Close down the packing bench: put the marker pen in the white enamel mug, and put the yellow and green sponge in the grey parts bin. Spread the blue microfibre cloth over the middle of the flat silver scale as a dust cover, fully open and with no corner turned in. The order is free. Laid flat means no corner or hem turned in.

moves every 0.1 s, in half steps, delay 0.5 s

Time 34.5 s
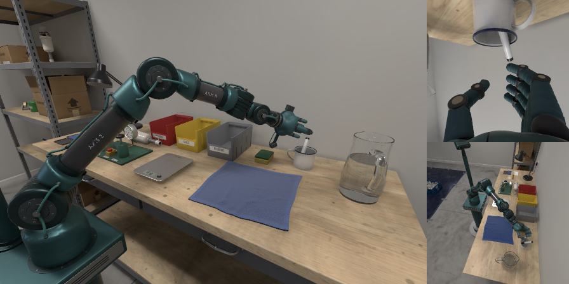C521 R592564447587537532466500594035t500472644i535525647m512525646r488526647l465523646

Rt500494500l500506500
hold
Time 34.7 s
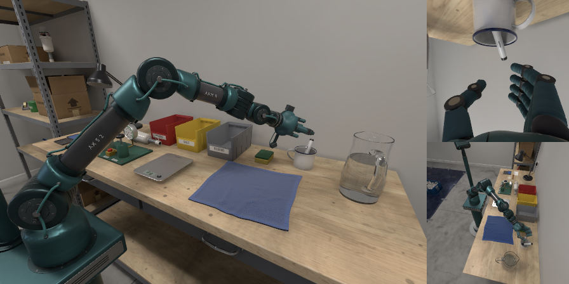C521 R592564447587537532466500594046t500467644i535531647m512531646r488532647l465530646

R494502502496498501500
R481504505490496508500
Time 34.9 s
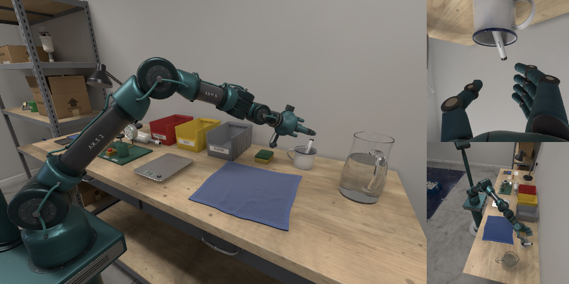C521 R592564447587537532466500594063t500459645i535540647m512540647r488541647l465539647

R466508511484492515500
R451510517476488522500
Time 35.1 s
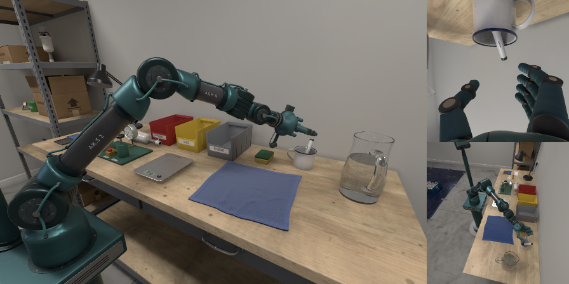C521 R592564447587537532466500594075t500453645i535545647m512545647r488546647l465545647

R441514520471484526500
R436514522468482529500
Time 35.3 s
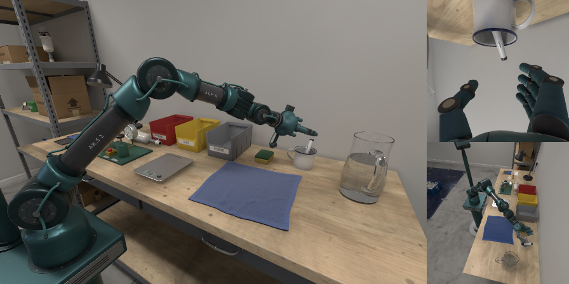C521 R592564447587538532466500594077t500452645i535546647m512546646r488547647l465547647

R436518522469480531500
R436516522469478531500
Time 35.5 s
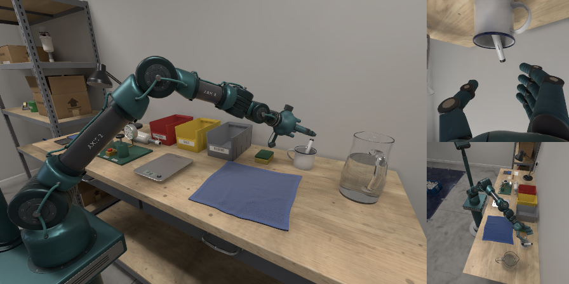C521 R591565448586540532465502593077t500452645i535547647m512546646r488547647l465547647

R435518525471478530500
R438518521471476530500
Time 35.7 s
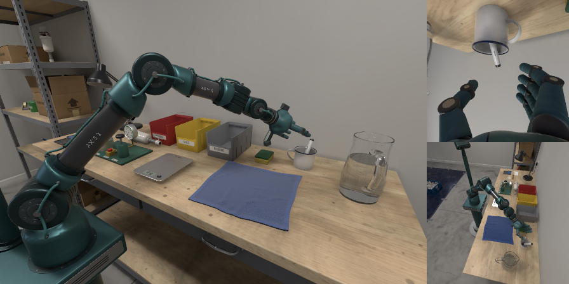C521 R584566450580551531459508591077t500451645i535547647m512546646r488547647l465547647

R443522524473476531500
R451534523476474533500
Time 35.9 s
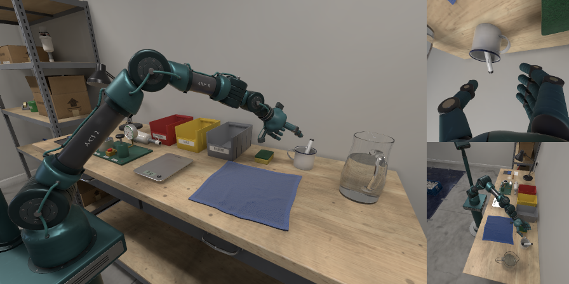C521 R579568451574560530454513588077t500451645i535547647m512546646r488547647l465547647

R464546522481476535500
R481554522487476535500
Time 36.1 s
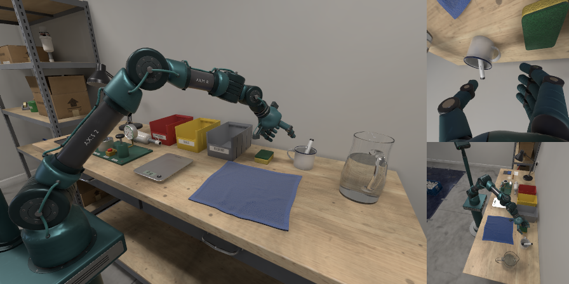C521 R571570454563573528444517581077t500451645i535547647m512546646r488547647l465547647

R493560520492478535500
R503556514496484529500
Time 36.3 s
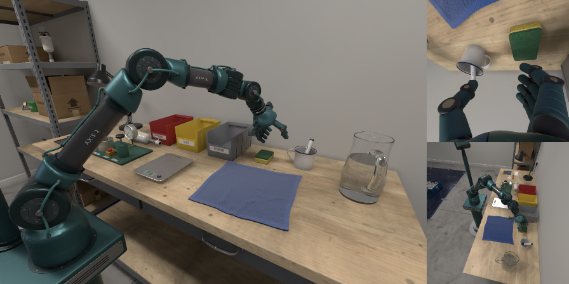C521 R564572456552581525435519574077t500451645i535547647m512546646r488547647l465547647

R507546508498488522500
R506524504
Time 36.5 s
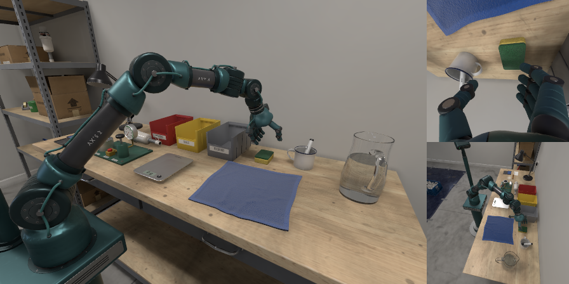C521 R559576459540589523427517566077t500451645i535547647m512546646r488547647l465547647

hold
hold
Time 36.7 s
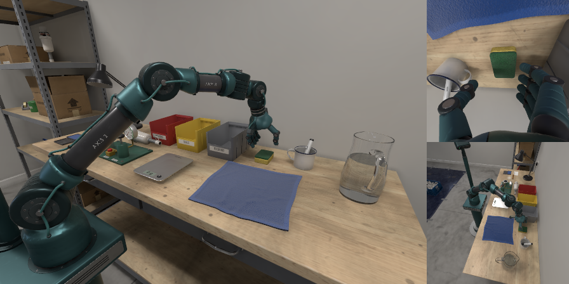C521 R557582461527594522420510559077t500451645i535547647m512546646r488547647l465547647

R500502500
R498506501r500499500l500499500
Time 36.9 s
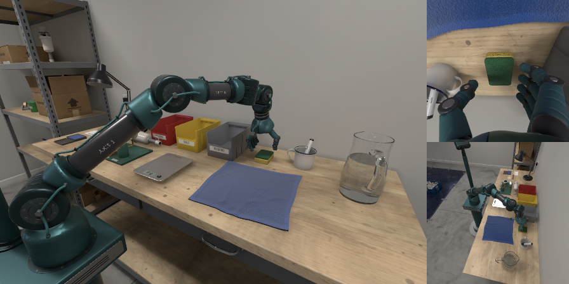C521 R557587463517596521416503555077t500451645i535547647m512546646r488547647l465547647

R498524501t500501500i500499500
R497540503502500499500
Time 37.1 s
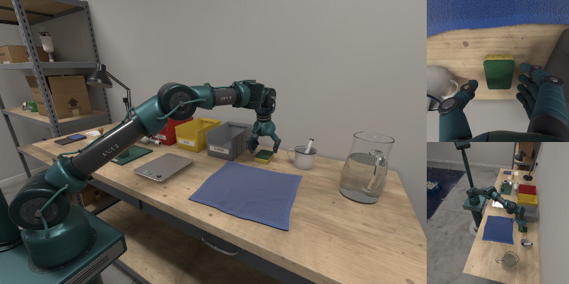C521 R557589463514597521415500553077t500451645i535547647m512546646r488547647l465547647

R500548506
R503540507
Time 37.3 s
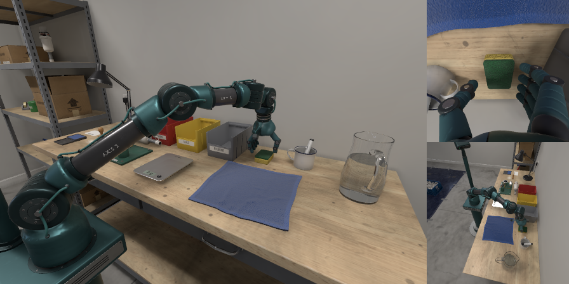C521 R557589463514597521415500553077t500451645i535547647m512546646r488547647l465547647

R504524505
hold
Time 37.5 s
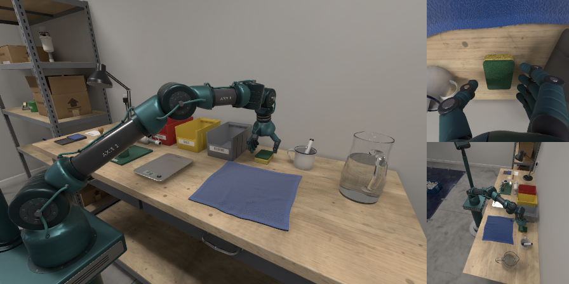C521 R557590463514597521415500553077t500451645i535547647m512546646r488547647l465547647

R500500500
hold
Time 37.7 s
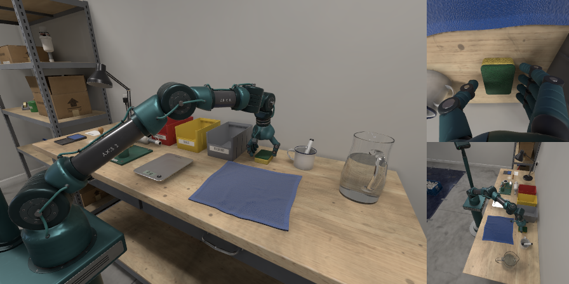C521 R557595463514597522415500553077t500452645i535546647m512546646r488546647l465546647

Rt500501500i500498500m500497500r500498500l500498500
Rt500505500i500495500m500494500r500495500l500494500
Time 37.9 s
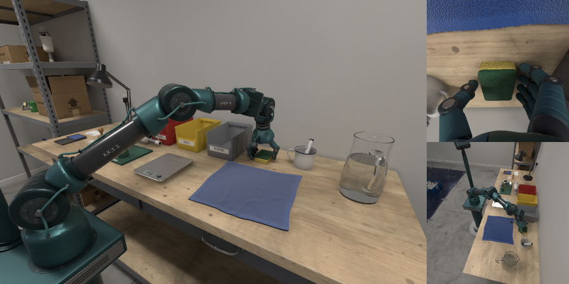C521 R557599464514597522415500553077t500452645i535546647m512546646r488546647l465546647

Rt500508500i500491500m500491500r500491500l500491500
Rt500511500i500489500m500489500r500489500l500489500
Rt500510500i500489500m500490500r500489500l500490500
Rt500510500i500495500m500495500r500495500l500495500
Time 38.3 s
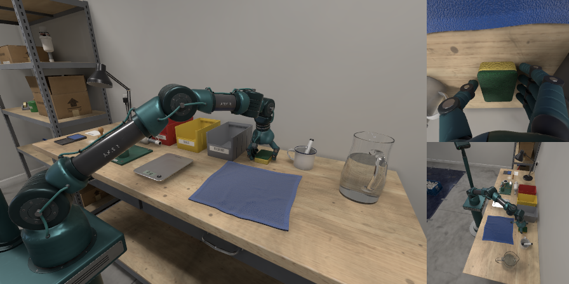C521 R557599464514596522415500553077t500452645i535546647m512546646r488546647l465546647

Rt500505500i500496500m500495500r500495500l500495500
Rt500505500
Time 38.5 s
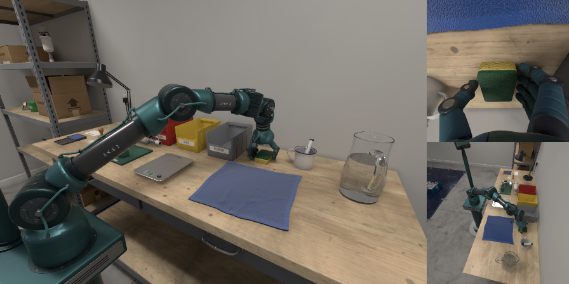C521 R557599464514596522415500553075t500452645i535545647m512545646r488545647l465545647

Rt500503499m500499500r500498499l500499500
Rt500507498i500497499m500498499r500497499l500498499
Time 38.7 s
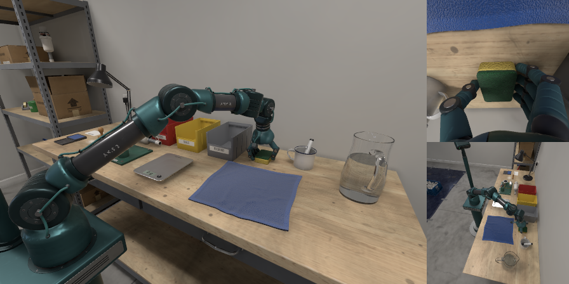C521 R557599464514596522415500553066t500456645i535540647m512540646r488540647l465540647

Rt500511498i500495499m500496499r500495499l500496499
Rt500511498
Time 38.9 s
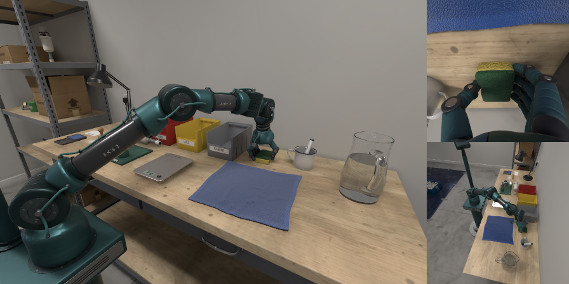C521 R557599464514596522415500553057t500460645i535534647m512535647r488535647l465535647

R499492498m500496500l500496500
R494468496502500499500t500510499i500495500m500495500r500495500l500496500
R489438493503500497500
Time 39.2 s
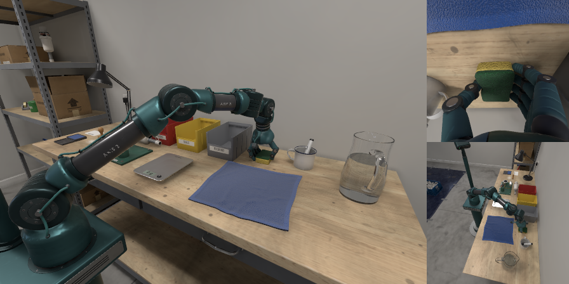C521 R557599464514596522415500553054t500461645i535533647m512534647r488533647l465533647

R484412491502500495500t500507499
R480396493502500493500t500505499r500496499l500497500
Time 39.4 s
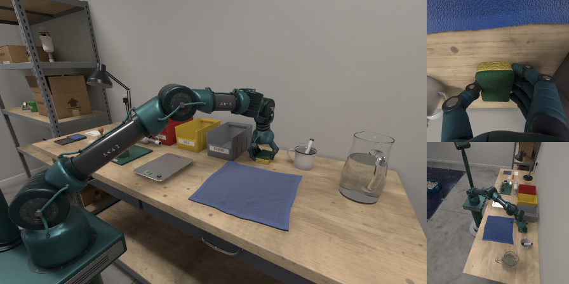C521 R557599464514596522415500553050t500464644i535531647m512533646r488532647l465531646

R473390495503500492500t500503500l500498500
R459392505504500494500t500502500
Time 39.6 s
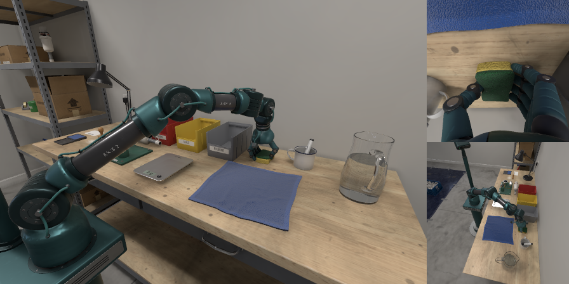C521 R557598464514596522415500553048t500466644i535530647m512532646r488531647l465530646

R441408520t500502500i500498500m500498500r500498500l500499500
R424428537t500502500
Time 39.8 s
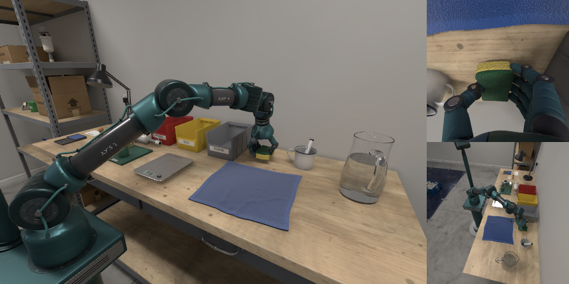C521 R556591463515596523415500553045t500467644i535529647m512531647r488530647l465529646

R413456552
R405478559499500503500l500499500
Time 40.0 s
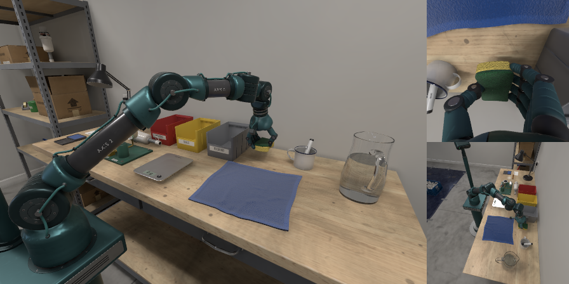C521 R554583462517596524416502553044t500467644i535529647m512530647r488530647l465529646

R401496567497500503500t500503500m500498500
R409508564497500503500r500498500
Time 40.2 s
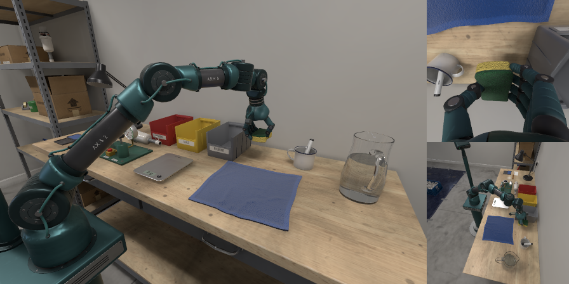C521 R549569463520595526416503554046t500466645i535528647m512530647r488529646l465528646

R423532561497500503500l500499500
R442556550498500505500t500503499i500498499
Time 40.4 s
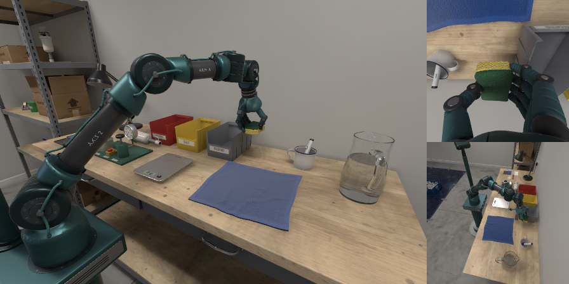C521 R541562467520595526416503554047t500465645i535529647m512530647r488530647l465529647

R465576539498500505500
R488586526500500504500
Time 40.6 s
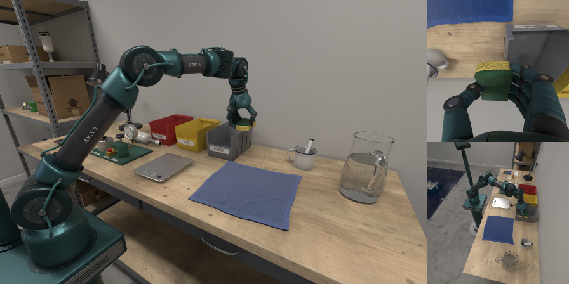C521 R531561474519595525416503554048t500464645i535529647m512530647r488530647l465529647

R501592519500500504500
R506590515t500506499r500497499
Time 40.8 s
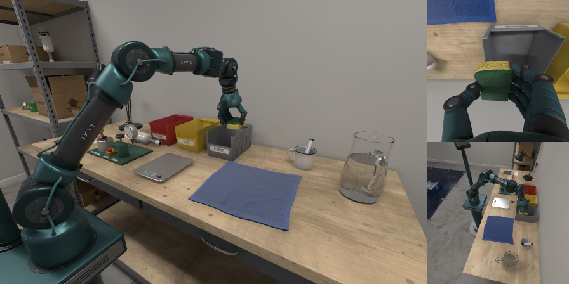C521 R522562480518595524416503554048t500464645i535529647m512530647r488530647l465529647

R506580511499500503500t500508498i500497499m500497499l500498499
R505566509r500496499
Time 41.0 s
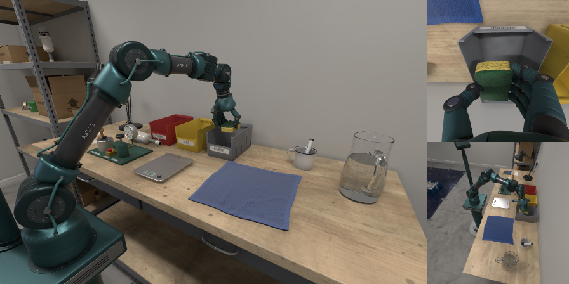C521 R516569485517596523416502554049t500463645i535529647m512530647r488530647l465529647

R505556509t500507499i500497500
R505544507i500498500r500497500
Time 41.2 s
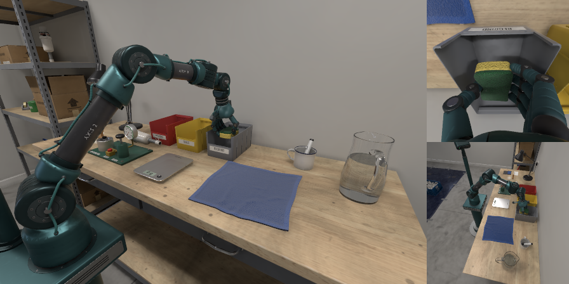C521 R516575487516596523416501554049t500463645i535529647m512530647r488530647l465529647

R503526503t500505500r500498500l500499500
hold
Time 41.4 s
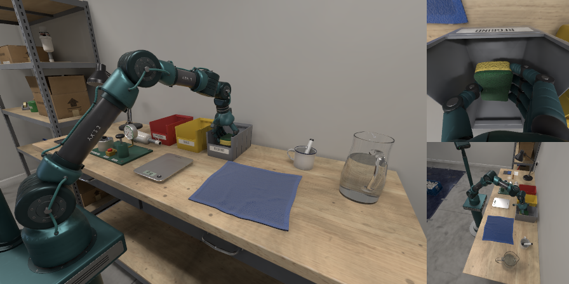C521 R516587489514596523416500554049t500463645i535529647m512530647r488530647l465529647

Rt500504500i500499500m500499500
Rt500504500
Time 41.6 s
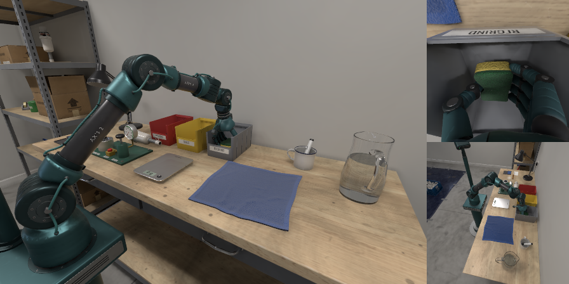C521 R517593490514597522416500554047t500465644i535528646m512530647r488529647l465528646

Rt500503500r500499500l500500501
Rt500499500i500504500m500504500r500504500l500505501
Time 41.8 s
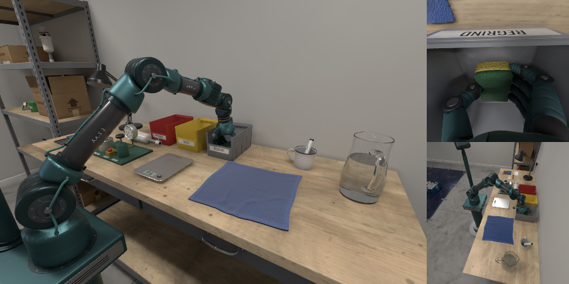C521 R517598491514597522416500554047t500465644i535528647m512530646r488529647l465528646

Rt500494500i500511500m500510500r500511500l500511500
Rt500491500i500514500m500513500r500513500l500513500
Rt500491499i500512499m500511499r500511499l500512499
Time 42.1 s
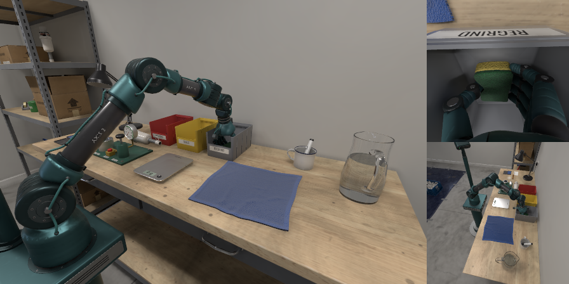C521 R517598491514596522416500554047t500464645i535528647m512530647r488529647l465529646

Ri500507499r500506499l500506499
Rt500496500i500503500m500502500
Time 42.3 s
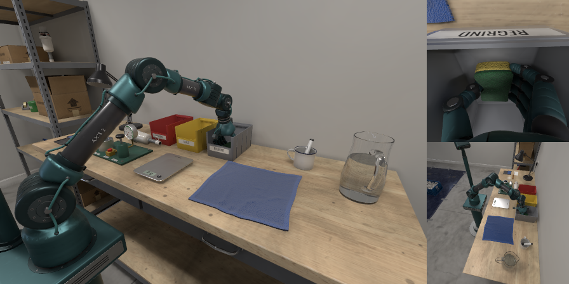C521 R517598491514596522416500554048t500464645i535529647m512530647r488530647l465530647

Rt500499500
R497494499
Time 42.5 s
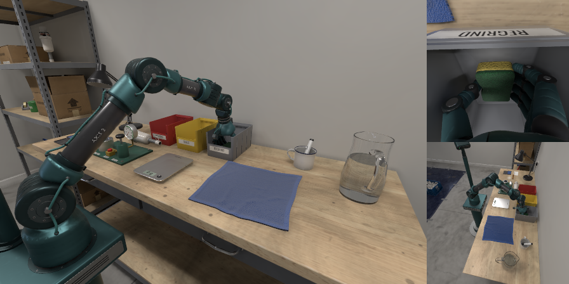C521 R517598491514596522416500554058t500460645i535536647m512537647r488536647l465536647

R496476495i500499500
R495454491
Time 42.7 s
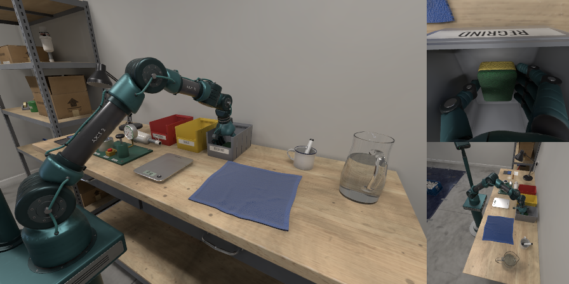C521 R517598491514596522416500554067t500457645i535542647m512542647r488542647l465542647

R493430488499500498500
R490412485497500499500
